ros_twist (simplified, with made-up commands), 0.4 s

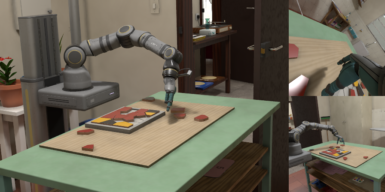R 597 -76 74, -11 -5 -99, 36 -93 0, 55, tips 13 -7 104, 13 85 105, 6 37 62. Base. Camera 1461 -1657 552, -51 83 -23, 85 52 -4

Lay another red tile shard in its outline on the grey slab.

twist: {linear: {x: -0.001, y: 0.102, z: -0.013}, angular: {x: 0.24, y: -0.11, z: 1.19}}
gripper: {position: 0.055}
thumb: {thumb_x: 0.000, thumb_y: 0.000, thumb_z: 0.000}
index: {index_x: 0.000, index_y: 0.000, index_z: 0.000}
middle: {middle_x: 0.000, middle_y: 0.000, middle_z: 0.000}
cmd_vel: {linear: {x: 0.000, y: 0.000}, angular: {z: 0.000}}
